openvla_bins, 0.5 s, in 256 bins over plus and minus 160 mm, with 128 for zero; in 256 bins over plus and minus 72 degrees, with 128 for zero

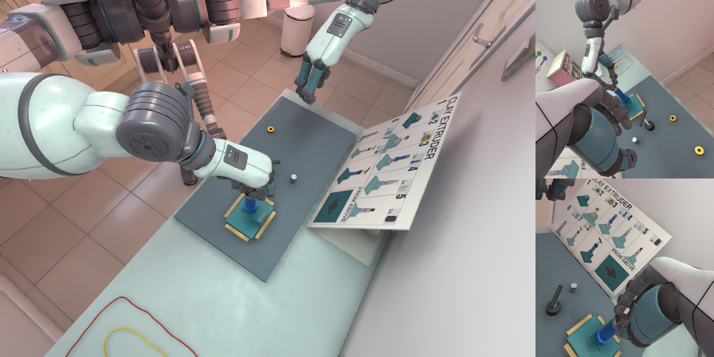R -39 21 551, -2 44 90, 98 16 -6, 5, tips 21 43 153, 35 69 155, 8 69 154. L 109 -215 602, -5 47 88, 59 -70 41, 33, tips 21 -31 153, 34 -85 155, 9 -84 154. Camera 689, 6 -47 -88

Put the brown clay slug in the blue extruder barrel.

128 128 128 128 128 128 16 126 120 130 129 135 130 128 131 129 128 128 128 128 128 128 71 128 128 128 128 128 128 128 128 128
